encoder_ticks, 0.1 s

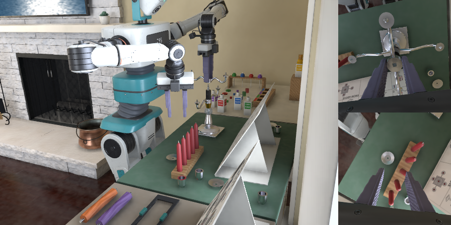R joints 109 70 -105 124 -71 81 -61, 338 -235 1001, -10 24 -97, 92 39 0, 46. L joints 118 36 -102 124 -68 82 -99, 334 114 1052, 0 0 -100, 5 100 0, 31. Torso joints 399. Base. Camera 857 -1291 1426, -44 83 -34, 89 45 -5
3283,2842,848,3462,1246,2966,1358,46,3392,2459,890,3454,1273,2984,920,31,399,0,0,2048

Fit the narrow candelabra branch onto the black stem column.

3283,2842,848,3463,1246,2966,1358,46,3390,2459,888,3456,1269,2982,922,21,399,0,0,2048
